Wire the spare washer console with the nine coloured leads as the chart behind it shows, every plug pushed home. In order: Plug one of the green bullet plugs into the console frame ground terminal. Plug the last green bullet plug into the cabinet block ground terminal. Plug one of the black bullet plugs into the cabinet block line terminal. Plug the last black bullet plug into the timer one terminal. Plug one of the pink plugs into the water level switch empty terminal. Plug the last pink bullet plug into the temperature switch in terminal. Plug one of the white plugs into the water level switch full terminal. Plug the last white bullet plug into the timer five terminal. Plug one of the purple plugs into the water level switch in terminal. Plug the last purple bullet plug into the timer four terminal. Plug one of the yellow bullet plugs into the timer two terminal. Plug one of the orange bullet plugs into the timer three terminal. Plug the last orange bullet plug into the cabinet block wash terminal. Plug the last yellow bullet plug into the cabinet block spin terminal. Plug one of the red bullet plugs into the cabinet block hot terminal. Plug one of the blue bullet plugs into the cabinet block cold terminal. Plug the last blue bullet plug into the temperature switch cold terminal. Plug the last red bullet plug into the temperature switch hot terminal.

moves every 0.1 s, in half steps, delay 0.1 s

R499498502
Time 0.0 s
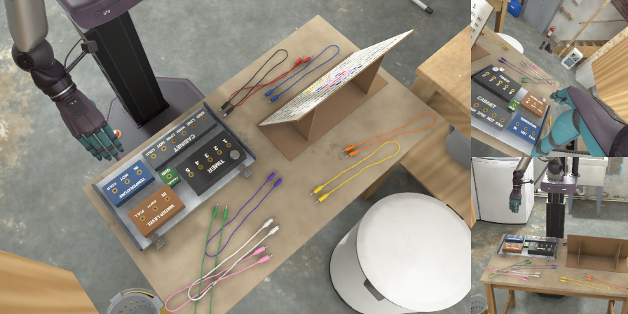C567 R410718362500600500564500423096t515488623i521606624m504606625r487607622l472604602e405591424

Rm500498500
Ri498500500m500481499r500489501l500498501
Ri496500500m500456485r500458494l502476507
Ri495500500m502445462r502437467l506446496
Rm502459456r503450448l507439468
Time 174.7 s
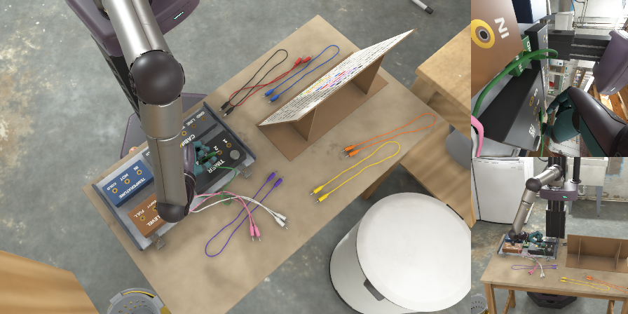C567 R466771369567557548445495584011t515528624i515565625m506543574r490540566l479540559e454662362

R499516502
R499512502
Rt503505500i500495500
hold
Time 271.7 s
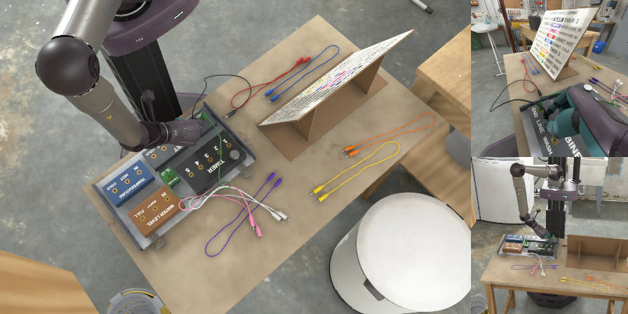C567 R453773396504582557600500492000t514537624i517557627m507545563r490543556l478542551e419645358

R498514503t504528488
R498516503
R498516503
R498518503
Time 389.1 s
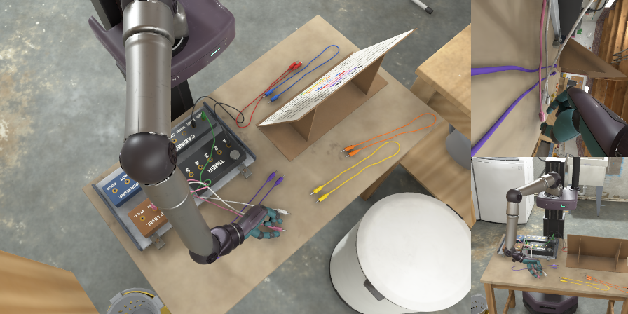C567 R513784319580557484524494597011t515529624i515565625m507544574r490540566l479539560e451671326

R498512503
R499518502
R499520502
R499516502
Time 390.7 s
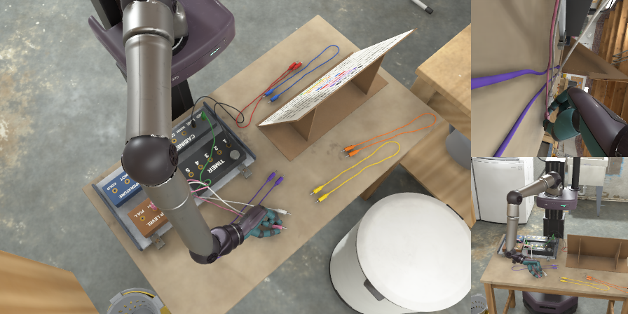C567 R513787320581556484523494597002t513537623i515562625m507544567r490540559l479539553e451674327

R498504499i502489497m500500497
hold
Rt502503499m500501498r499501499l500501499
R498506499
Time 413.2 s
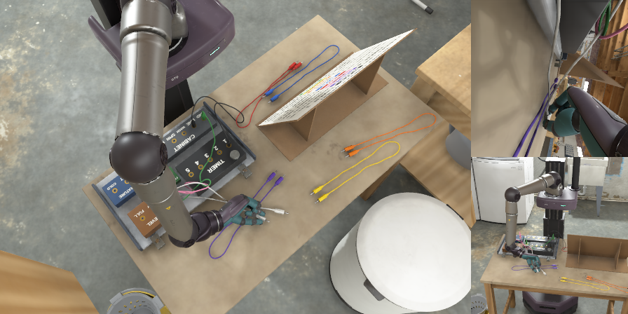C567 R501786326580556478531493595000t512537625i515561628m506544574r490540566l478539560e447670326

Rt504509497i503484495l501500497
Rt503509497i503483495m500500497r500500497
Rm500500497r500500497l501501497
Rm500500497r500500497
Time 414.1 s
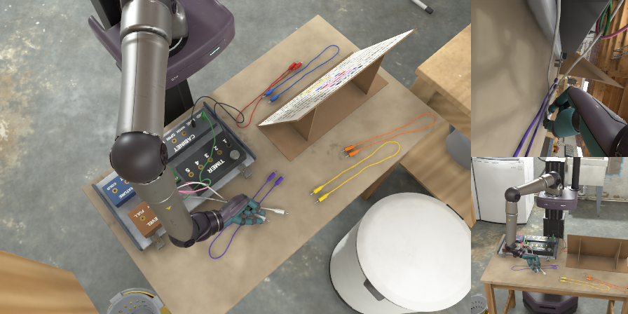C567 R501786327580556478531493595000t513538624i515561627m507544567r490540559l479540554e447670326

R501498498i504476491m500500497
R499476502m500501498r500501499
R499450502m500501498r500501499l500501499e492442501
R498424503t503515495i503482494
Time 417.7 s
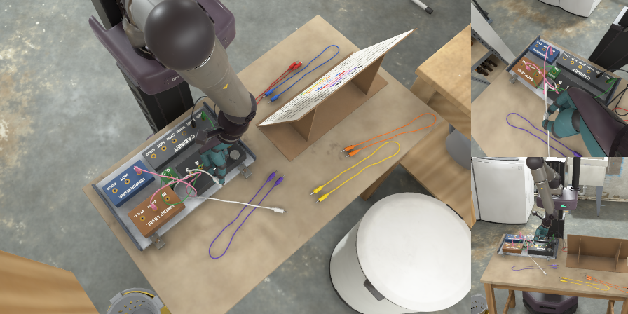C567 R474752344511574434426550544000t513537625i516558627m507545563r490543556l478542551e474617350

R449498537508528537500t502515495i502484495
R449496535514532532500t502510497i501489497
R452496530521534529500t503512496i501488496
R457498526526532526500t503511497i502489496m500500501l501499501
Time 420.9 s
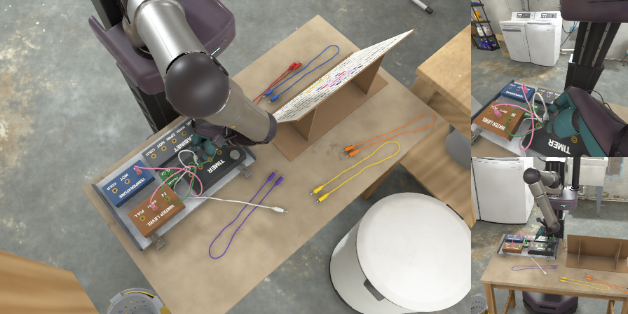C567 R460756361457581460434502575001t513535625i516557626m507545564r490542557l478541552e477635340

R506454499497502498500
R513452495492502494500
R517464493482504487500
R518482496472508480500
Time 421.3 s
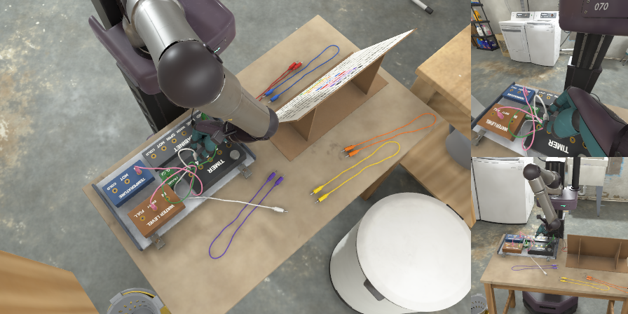C567 R461750360458581459434504575001t513535625i516557626m507545564r490542557l478541552e475628342

R521496495466510476500e500462524
R522500496465514473500
R525500496468516470500
R526500494470518466500
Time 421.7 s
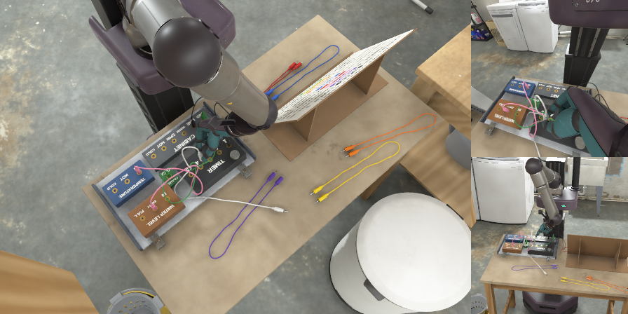C567 R465748359466578447440525576001t513535625i516557626m507545564r490542557l478541552e475622347

R528502495471520465500
R528502495474522464500
R530502496478524465500
R530500496481526465500
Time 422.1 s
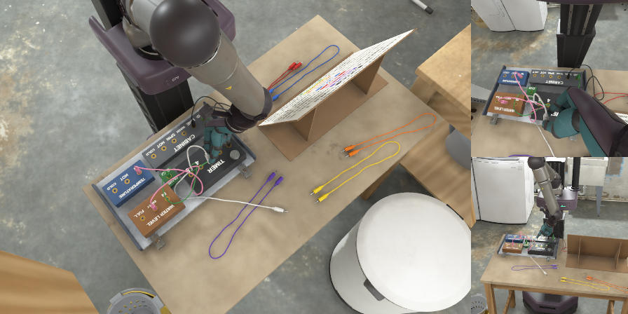C567 R470748357474573438456549576001t513535625i516557626m507545564r490542557l478541552e475616352

R528500495484528464500
R527500497487530464500
R525502496489530463500
R525500496492532463500
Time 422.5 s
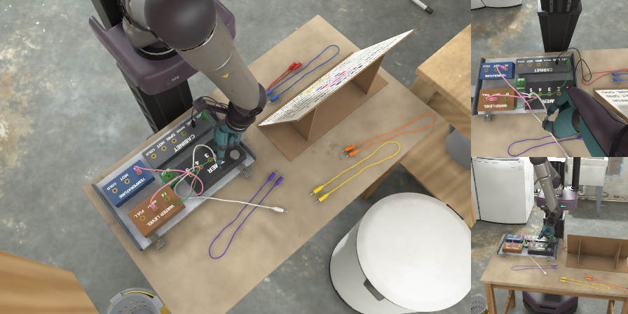C567 R476748357478572434480563575001t513535625i516557626m507545564r490542557l478541552e474611355

R522500496495534465500
R522500496498534464500
R522500493501536467500e478484507
R520500492503536468500e479486505
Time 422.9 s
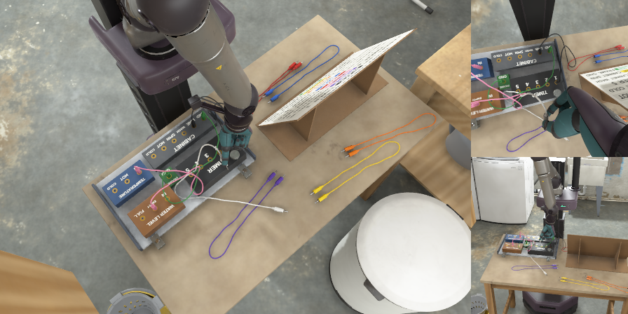C567 R480748356480574435508567574001t513535625i516557626m507545564r490542557l478541552e471607358

R516498492505536469500e479488502
R514500490508536469500
R513498489509538470500
R512500486511538471500e428508466
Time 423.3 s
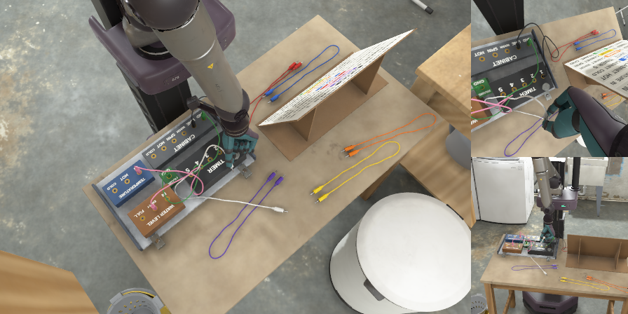C567 R484749354481579441536561571001t513535625i516557626m507545564r490542557l478541552e468605359

R510498485511538474500e406516456
R507498483511538474500e396522453
R505498479514540473500
R502498477516540474500
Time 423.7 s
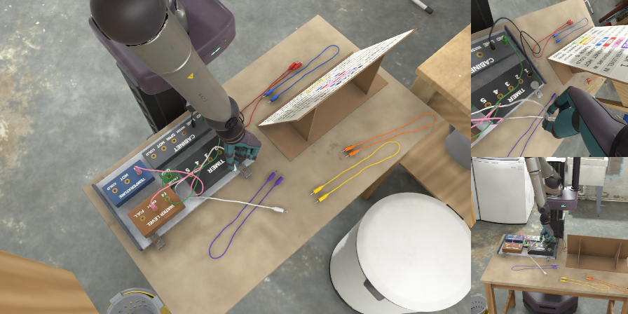C567 R486749352482585451559549563001t513535625i516557626m507545564r490542557l478541552e455607353

R500500476517540476500
R496500475518540478500
R494500471518540478500
R490498469518540478500
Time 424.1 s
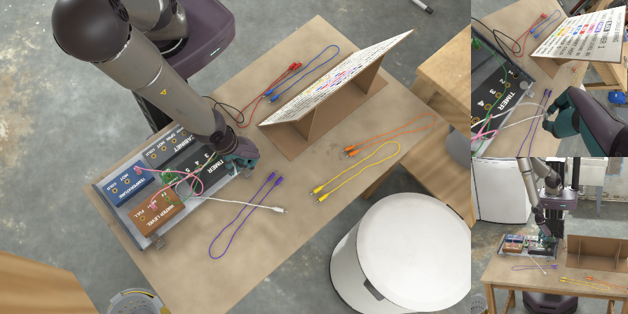C567 R486749349484592464579534551001t513535625i516557626m507545564r490542557l478541552e443609349

R486498468519540479500
R482498467521540481500
R478500465520538482500
R474500464520540482500
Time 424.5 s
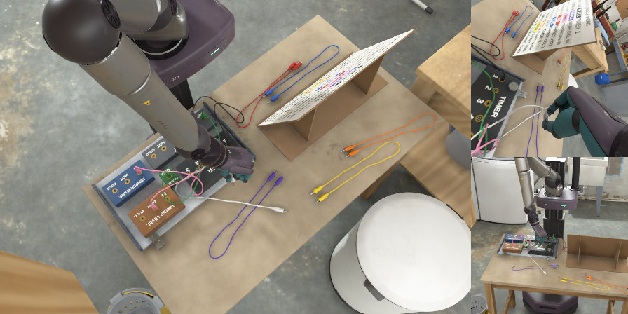C567 R484749344488597478592519534001t513535625i516557626m507545564r490542557l478541552e441610349

R469500464522540483500
R466500461522540483500
R462500461520540485500
R457500460522540486500
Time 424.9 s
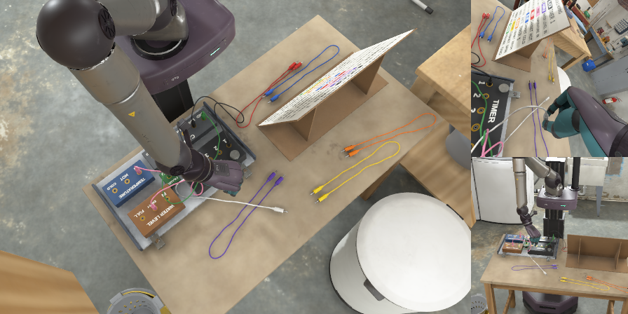C567 R480750338495600492599506513001t513535625i516557626m507545564r490542557l478541552e438611348

R452500461522540486500e464518492
R446502462522542486500
R441502463522542486500
R437502465522542486500
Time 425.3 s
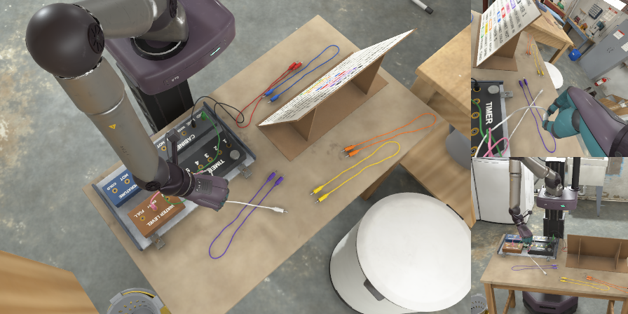C567 R473750332503600505599498490001t513535625i516557626m507545564r490542557l478541552e433614346

R433500467522542486500
R430500470521542488500
R426500472519542487500
R421502476519542487500
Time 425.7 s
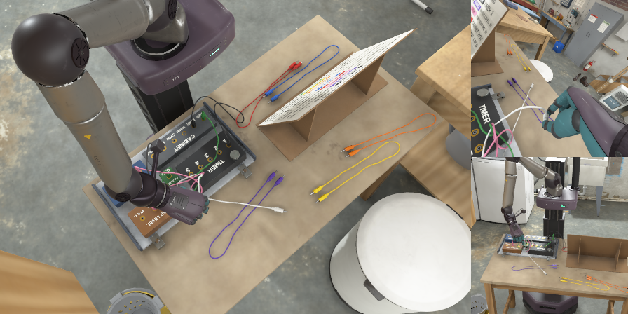C567 R463750326513598516593493465001t513535625i516557626m507545564r490542557l478541552e427617345

R418502481519542487500e448522500
R416502484521542488500e447522502
R412502489521542488500
R411502494519542487500
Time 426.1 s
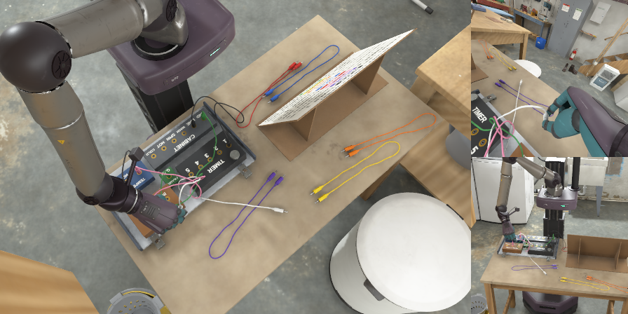C567 R450750322525594523581492442001t513535625i516557626m507545564r490542557l478541552e418621345

R411504501519542487500
R414504503519542487500
R419508507519542487500
R424512510519542487500
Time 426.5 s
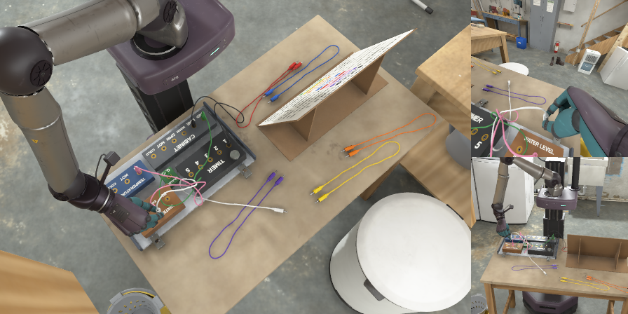C567 R435751321539588526564494423001t513535625i516557626m507545564r490542557l478541552e410624346

R428522512515536489500
R431534515511528491500e444544510
R448554512506518495500
R470568508
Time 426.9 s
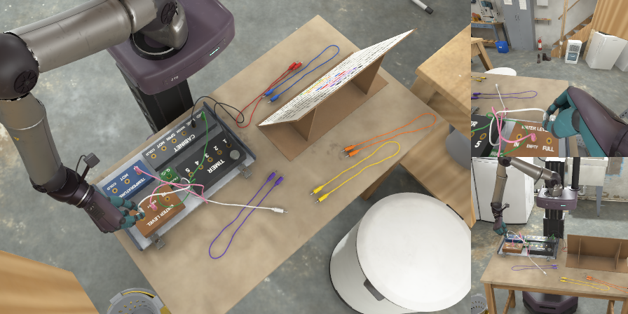C567 R423754323550583525546499411001t513535625i516557626m507545564r490542557l478541552e402630347

R489568505
R498556503
R500534503
hold
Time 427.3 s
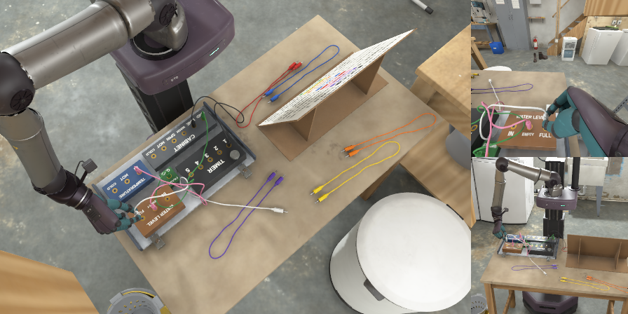C567 R419765324552582524542499409001t513535625i516557626m507545564r490542557l478541552e396640346

hold
hold
hold
hold
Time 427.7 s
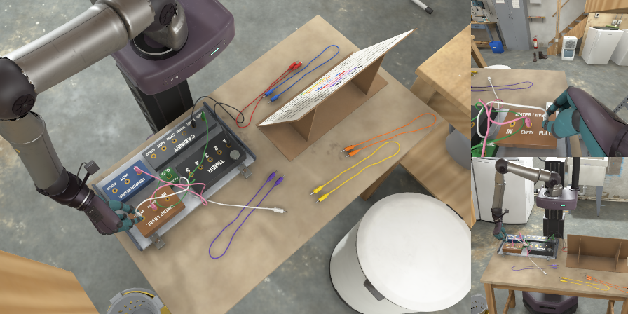C567 R419767324552582524542499409001t513535625i516557626m507545564r490542557l478541552e396642345

hold
hold
hold
R505508503499500502500
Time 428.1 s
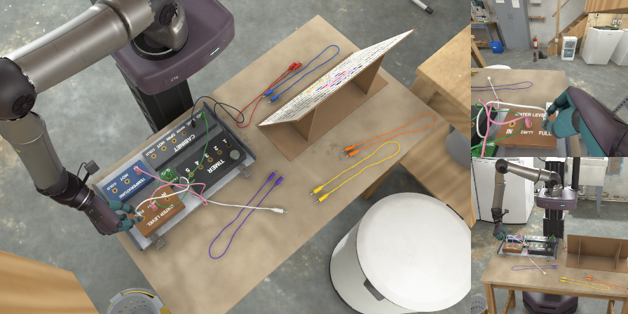C567 R419767324552582524542499409001t513535625i516557626m507545564r490542557l478541552e396642345

R507516505496500502500
R504518505
R502512504
R500508503
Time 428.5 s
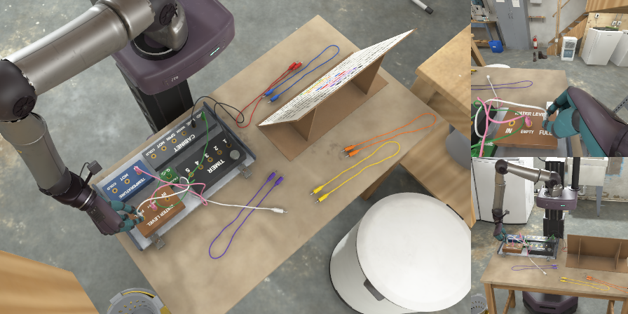C567 R420769324551583523542498409001t513535625i516557626m507545564r490542557l478541552e395643345

R502506501
hold
hold
hold
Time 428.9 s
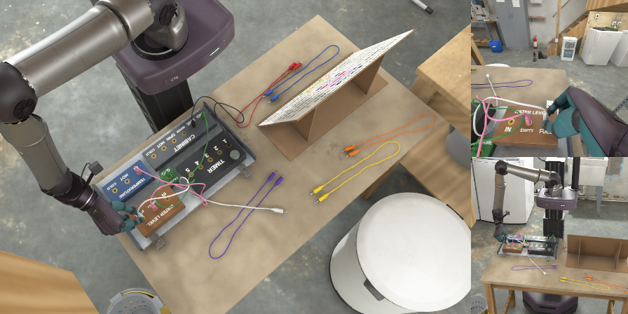C567 R420770324551583522542498409001t513535625i516557626m507545564r490542557l478541552e395645345

R500502503
hold
R500504503
R500504503
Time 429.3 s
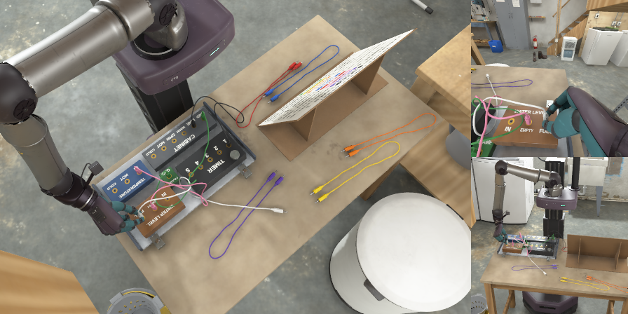C567 R420771324551583522542498409001t514535625i516557626m507545564r490542557l478541552e395645345

hold
hold
R502502501t502513496i502487496
Rt502515495i502485495r500501499
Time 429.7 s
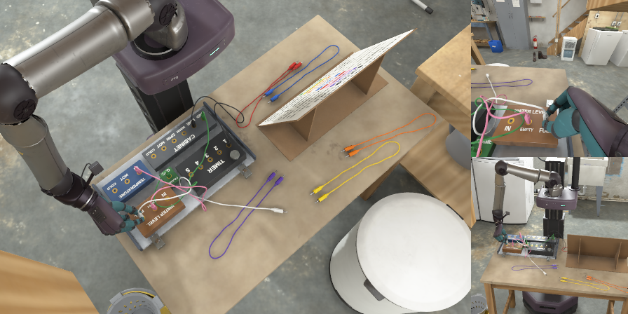C567 R419771324551583522542498409001t514535625i516557626m507545564r490542557l478541552e395645345

Rt502516495i503483494m500500499
Rt502518494i503482493l500501499
Rt503519493i504480492
hold
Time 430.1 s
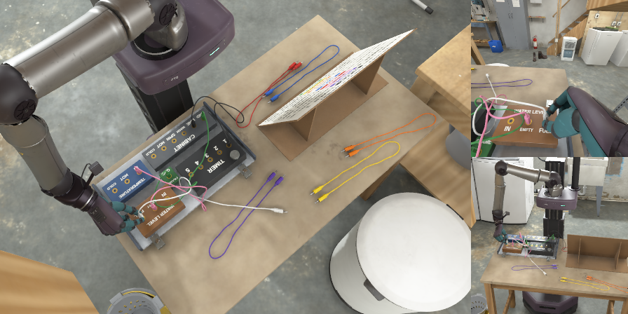C567 R420771324551583522542498409000t514536625i516556626m507545563r490543556l478541551e395645345

hold
R503502502t503518494
Rt506517494i493482492
R506506502t508517494
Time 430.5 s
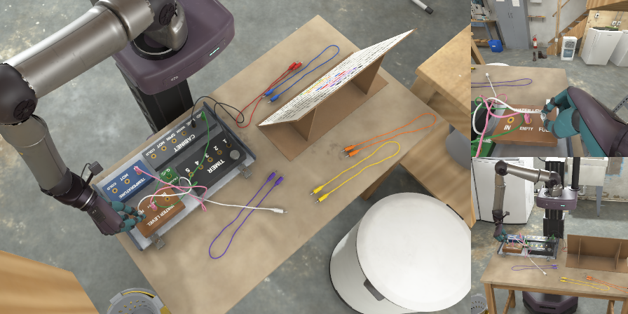C567 R419771324551583522542498409000t511538624i526553626m507545563r490543556l478542551e395645345

Rt509517494i492483492
Rt507512497i491491496
Rt507509497i491492496
Rt509511497i496488495
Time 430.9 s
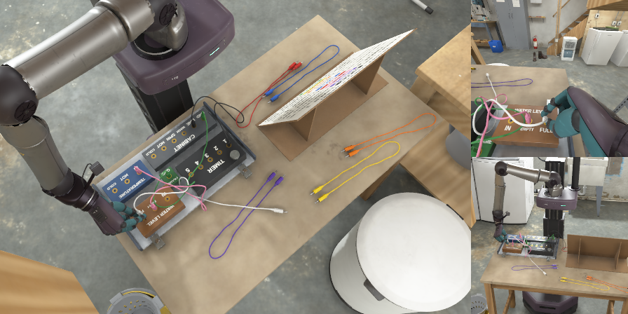C567 R420772324552583522542498409000t507541623i523552626m507545563r490543556l478542551e395646345

Rt512515496i500486494
Rt512517495i501486494
hold
hold
